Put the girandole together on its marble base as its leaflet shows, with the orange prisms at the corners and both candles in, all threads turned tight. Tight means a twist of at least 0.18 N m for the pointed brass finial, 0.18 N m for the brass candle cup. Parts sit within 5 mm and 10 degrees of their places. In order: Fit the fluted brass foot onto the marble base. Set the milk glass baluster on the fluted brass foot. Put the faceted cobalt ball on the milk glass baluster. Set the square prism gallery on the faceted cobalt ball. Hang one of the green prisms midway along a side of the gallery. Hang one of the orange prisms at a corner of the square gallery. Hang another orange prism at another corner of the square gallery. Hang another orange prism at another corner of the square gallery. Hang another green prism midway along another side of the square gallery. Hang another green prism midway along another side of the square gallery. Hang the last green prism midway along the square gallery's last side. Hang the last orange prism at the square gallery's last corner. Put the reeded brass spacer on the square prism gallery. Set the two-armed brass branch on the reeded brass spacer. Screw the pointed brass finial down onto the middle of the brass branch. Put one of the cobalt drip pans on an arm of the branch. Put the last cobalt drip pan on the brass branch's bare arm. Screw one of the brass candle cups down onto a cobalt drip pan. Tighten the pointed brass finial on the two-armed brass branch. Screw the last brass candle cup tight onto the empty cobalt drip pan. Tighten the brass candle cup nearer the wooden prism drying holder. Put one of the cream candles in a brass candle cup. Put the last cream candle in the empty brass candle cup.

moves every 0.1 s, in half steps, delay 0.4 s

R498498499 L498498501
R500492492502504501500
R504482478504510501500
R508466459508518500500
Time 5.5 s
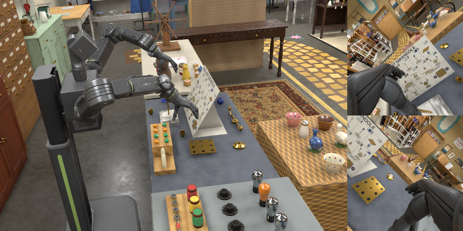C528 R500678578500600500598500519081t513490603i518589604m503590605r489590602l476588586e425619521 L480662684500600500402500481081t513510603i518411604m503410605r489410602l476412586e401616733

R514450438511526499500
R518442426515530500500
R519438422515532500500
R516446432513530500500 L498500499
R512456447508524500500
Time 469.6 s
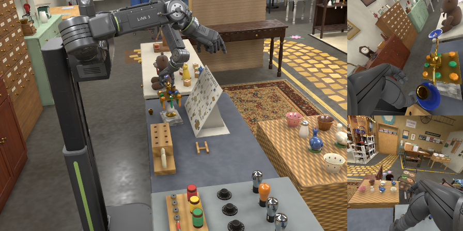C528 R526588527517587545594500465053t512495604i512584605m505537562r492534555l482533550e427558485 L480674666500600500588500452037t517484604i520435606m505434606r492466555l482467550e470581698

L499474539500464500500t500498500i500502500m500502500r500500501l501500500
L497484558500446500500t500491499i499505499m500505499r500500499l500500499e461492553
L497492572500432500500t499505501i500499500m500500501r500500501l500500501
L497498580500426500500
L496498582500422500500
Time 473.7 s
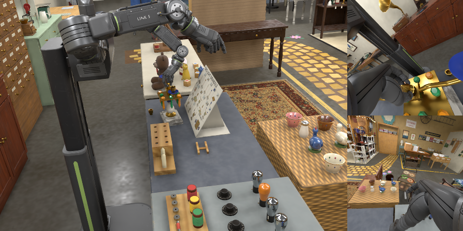C528 R526588527517587545594500465053t512495604i512584605m505537562r492534555l482533550e427558485 L480687700498600498581503558014t513474604i520447605m505447605r492466552l482467547e448595722

Lt500502501r500500502l500500501
Lt500502501i500499501l500500501
L498500499l500500501
Lm500499500
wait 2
Lt500494500i500506500m500504501
hold
Lt500494499i500507499m500505500
Lt500494499i500507499m500501499
Lt500498499i500503499m500502499
Lt501494498i499504498m500504498
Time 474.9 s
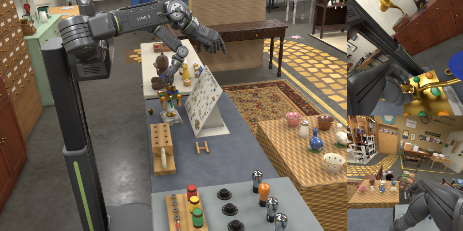C528 R526588527517587545594500465053t512495604i512584605m505537562r492534555l482533550e427558485 L480687699498600498581503558019t513477605i520445606m505444605r492466555l482467549e448595722

Lt501489497i498505498m500506498r500500498l501500498
Lt501487496i498507498m500507497
Lr500500497
L498502501l501500498
Lr500500498
L498504501r500500498l500500498
hold
Lr500500498l500500498
hold
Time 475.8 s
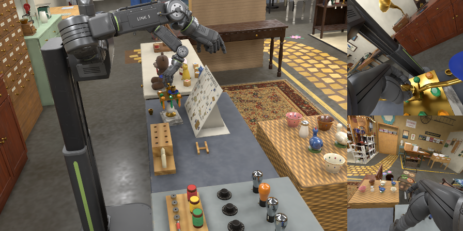C528 R526588527517587545594500465053t512495604i512584605m505537562r492534555l482533550e427558485 L480687699497600498581503558011t512472604i520449606m505446605r492466552l483467547e448595722

Lr500500498l500499498
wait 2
L498508501r500499499l500499499
L498512501
L498516501
L498520501
L499522502m500507498r499499499
L499526502
L499528502
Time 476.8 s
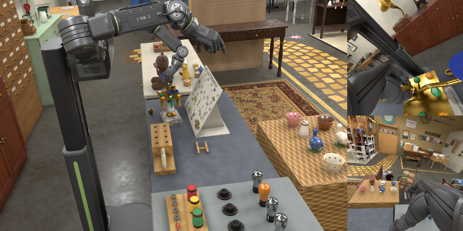C528 R526588527517587545594500465053t512495604i512584605m505537562r492534555l482533550e427558485 L480687699497600498581503558011t512472604i520450606m505447605r492466548l482466543e448595722

L499530502
hold
hold
hold
L501530504498510499500
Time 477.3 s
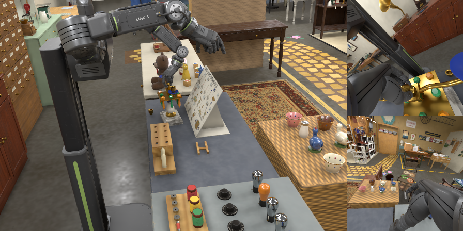C528 R525588527517587546594500465053t512495604i512584605m505537562r492534555l482533550e427557485 L479687699497600499581503558011t512473604i520451605m505448605r491465547l482465543e448596722

L501530502498520499500
L501530502500526500500
L501530502501528498500t501488497i499505499m500505498r500499500
L501530504501522498500t500491498i499504499m500503499r500499501l500500501
Le514506488
Lr500501502l500500502
hold
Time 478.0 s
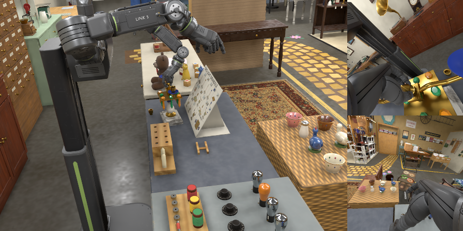C528 R525588526517587546594500465053t512495604i512584605m505537562r492534555l482533550e427557485 L479687699497600498585504553011t513473604i520451605m505448605r491465547l482465543e450596721

hold
hold
L501528504498508499500
L501528504498516499500
L501528504498522499500
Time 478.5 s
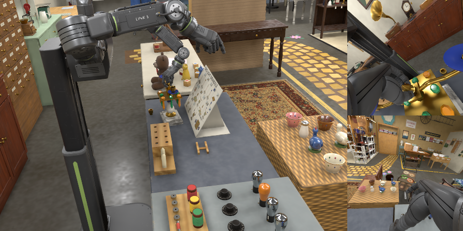C528 R525588526517587546594500465053t512495604i512584605m505537562r492534555l482533550e427557485 L479687699497600499590503544012t515474604i520450605m505449605r491465549l481465544e451595720

L501528504499524498500
L501528504499518498500
hold
L500528506498506499500
hold
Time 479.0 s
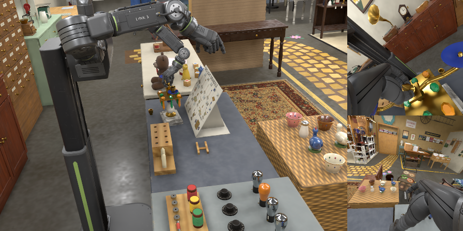C528 R525588526517587546594500465053t512495604i512584605m505537562r492534555l482533550e427557485 L479687699496600499593504537011t516473604i520450605m505449605r491465549l481465545e452595719

hold
hold
L498530506499508498500
L498530506499514498500
L498530506499520498500
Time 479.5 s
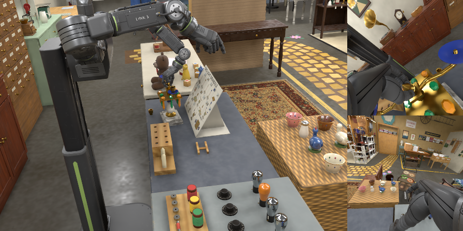C528 R525588526517587546594500465053t512495604i512584605m505537562r492534555l482533550e427557485 L480687699496600499595504531011t517473604i519449605m505449605r491465549l481465545e453595718

L500528506501522498500
hold
L500528506498510499500
L500528506498506499500
hold
hold
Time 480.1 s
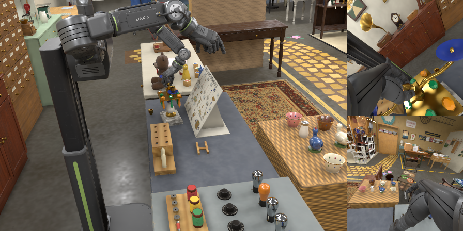C528 R525588526517587546594500465053t512495604i512584605m505537562r492534555l482533550e427557485 L479687699497600500597503524011t518473604i519449605m505449605r491465549l481465545e454595718

hold
L500528508499506498500
L500528508499512498500
L500530508499518498500
L500530508498520499500
hold
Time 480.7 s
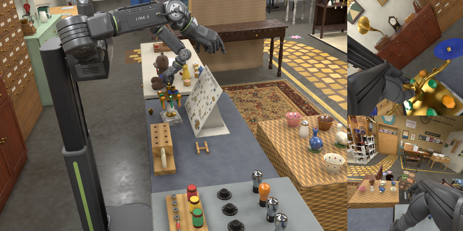C528 R525588526517587546594500465053t512495604i512584605m505537562r492534555l482533550e427557485 L479687698496600500598504519011t519473604i519449605m505449605r491465549l481465545e454595717

L500530508
Lt494491498m500503499
Lt495490497i500507498m500503498
Lt495488496m500504498r500499499l501500499
hold
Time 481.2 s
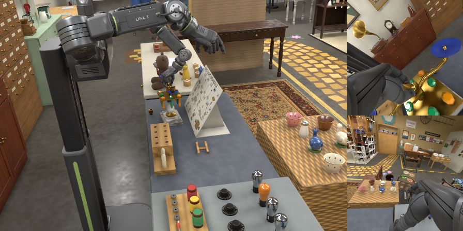C528 R525588526517587546594500465053t512495604i512584605m505537562r492534555l482533550e427557485 L479687698496600501599503511011t519473604i519449605m505449605r491465549l481465545e455595717

L500528508499500498500t496491498i500506499m500503499l500500499
L500526508499488498500t499497500i500502500m500501500r500501500l500500501e501506498
L501524511499472498500t501500500i500500501m500499500r500501501
L499522510498460499500i500500501m500499500l500500501
L499520510498456499500t501500500i500500501m500501500
L499520510498460499500i500500501m500501500
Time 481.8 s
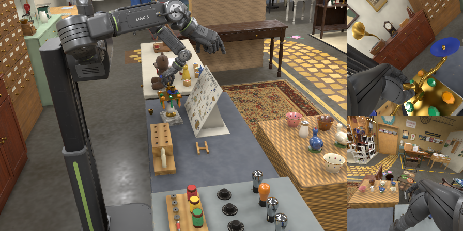C528 R525588526517587546594500465053t512495604i512584605m505537562r492534555l482533550e427557485 L479687698496600500599504509011t519473604i519449605m505450605r491464549l482465544e455595716

L499520510501468498500i500499500
L498520508501478498500t504500500
Lt506500500m500502499
Lm500503499
Lt500501500i500497501m500502499r500501506l501502505
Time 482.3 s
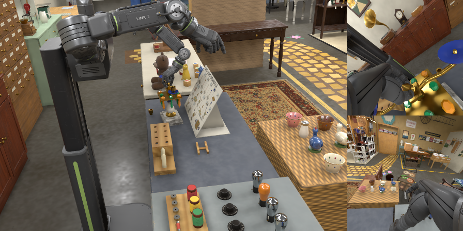C528 R525588527517587546594500465053t512495604i512584605m505537562r492534555l482533550e427557485 L480687699496600499594504533012t515473604i519449605m505448605r491465550l481465545e453595719

Lt499496499i500499500m500503498r500501505
Lt499492498i500502500m500505498r500500501l501501501
Lt500489497i500503500m500507498
Lt500488496i499504499m500508497
L498522508498508499500t500491498i500503500m500506498r500501500l501500500
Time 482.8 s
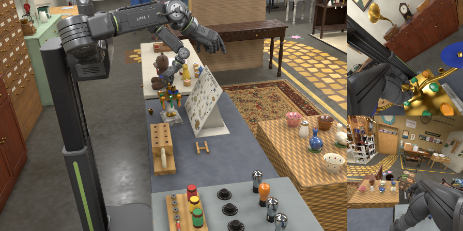C528 R525588527517587546594500465053t512495604i512584605m505537562r492534555l482533550e427557485 L480687699497600499592503540012t514473604i519449604m505447605r492466553l482467547e451596720

L498524508498514499500t499498500i500500501m500502499r500500502l500500501
L498528508500524500500t499503501i500498501m500499500
L498530508500528500500t499504501i500498501m500499500r500500502l500500501e520510483
L498530508500522500500i501497501r500500502l500500501e517508484
Lt498505501i501497502m500499500l500500502
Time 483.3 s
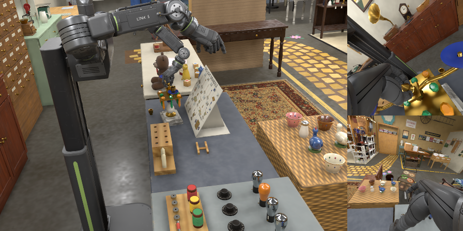C528 R525588527517587546594500465053t512495604i512584605m505537562r492534555l482533550e427557485 L480687699497600499592503539012t514472604i520448604m505447605r492466552l483467547e451596720

Lt497506502i502497502
Lt497505501i501495502m500501500
L497530510t498499500i501498501m500503499r500500499
Lt498495498i501500500m500505498r500500497l500500498
Lt499496499i501500500m500503499r500500498
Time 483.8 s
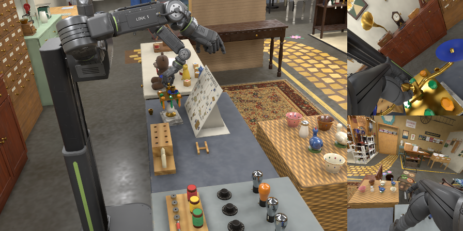C528 R525588526517587546594500465053t512495604i512584605m505537562r492534555l482533550e427557485 L480687699497600500596503526013t515472603i519448604m505446605r492466555l482467549e453595718

L498530508500508500500t500499500i500500501m500501500r500500501l501500500
L498528508500514500500t500501501i500500501m500499501l500500501
L498528508498522499500m500499500
L498528508498526499500l500500501
hold
L497528510500512500500
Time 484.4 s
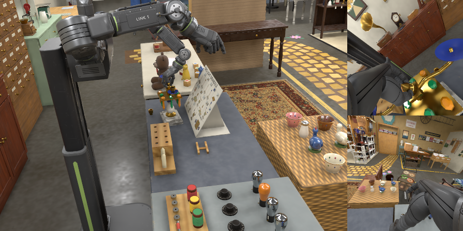C528 R525588526517587546594500465053t512495604i512584605m505537562r492534555l482533550e427557485 L480688699497600500597503524012t515472603i518447603m505447605r492466554l482467549e454595718

Lt498501501i501501501
Lt497501501
hold
hold
L497530510498508499500t496501501
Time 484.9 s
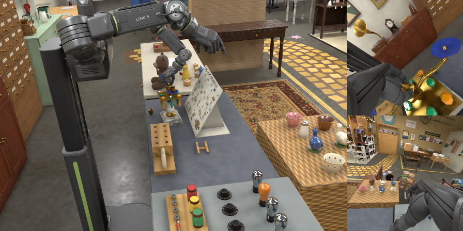C528 R525588526517587546594500465053t512495604i512584605m505537562r492534555l482533550e427557485 L480687699497600500599503513013t517472603i518447603m505446605r492466555l482467550e455595717

L497530510498514499500t496502501i502502501
L497530510498520499500t495502501
L499530510500522500500
L499530510500518500500
Lt493501501
Lt492501501i503501501
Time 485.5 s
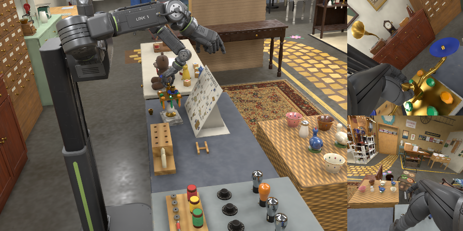C528 R525588526517587546594500465053t512495604i512584605m505537562r492534555l482533550e427557485 L480687699497600500600503509013t517472603i518447604m505446605r492466555l482467550e455595717

Lt491501501
hold
Lt490502501i502502501
L500530508t490503501i502500501m500499500
L500530508498506501500t490504500
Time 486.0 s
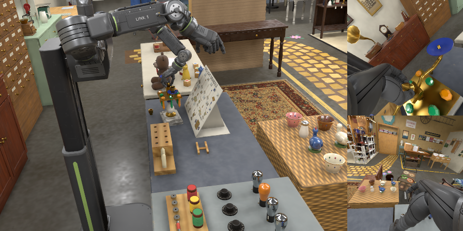C528 R525588526517587546594500465053t512495604i512584605m505537562r492534555l482533550e427557485 L480687699497600501600503501013t518472603i518447604m505446605r492466555l482467550e456595716

L500530506498512501500t490504500i501499501
L500530506498518501500t489504500i501498501e512508487
L500530506498520499500e517508484
L500530506498518499500t488504501i501497502e515508486
Le509512490
Lt488505501i501497502
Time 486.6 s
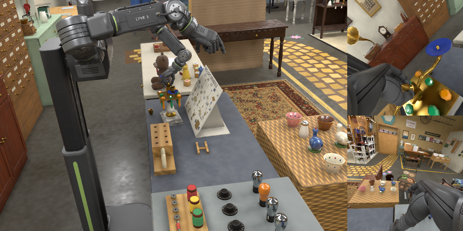C528 R525588526517587546594500465053t512495604i512584605m505537562r492534555l482533550e427557485 L479687699497600501600503498014t517473603i519448604m505445605r492466555l482467550e456595716

hold
Li501496502
Lt487506501
Lt487508501i501493502m500498500
L499530502498506501500t487509501
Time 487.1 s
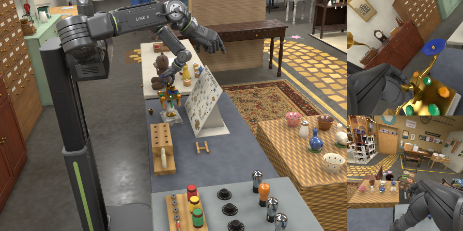C528 R525588526517587546594500465053t512495604i512584605m505537562r492534555l482533550e427557485 L480687700497600501599503490014t516473603i519448604m505445605r492466555l482467550e457593715

L499532502498510501500t487510501i502492502m500498500
L500532500498516501500t487511501i502492502
L496530499498520501500t488513502i500498500
Lt489515503i499504499
Lt489516504i499505499m500503500
Lt489518504i499504499
Lt489519504i499504499m500504500
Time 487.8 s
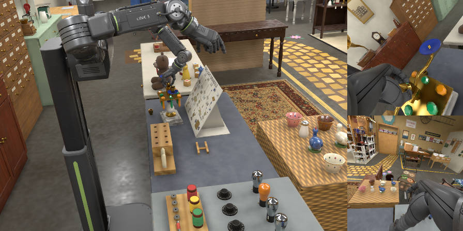C528 R525588527517587545594500465053t512495604i512584605m505537562r492534555l482533550e427557485 L480688700498600501599502485017t514470601i520440606m505441605r492466555l482467550e457593715

L494528498499502504500
Lt489519504i499504499m500504499
Lt489520504
L495528496499506504500i500504499
L497528497499512502500t489521503i500504498
L497530497499518502500t489521503i500504498
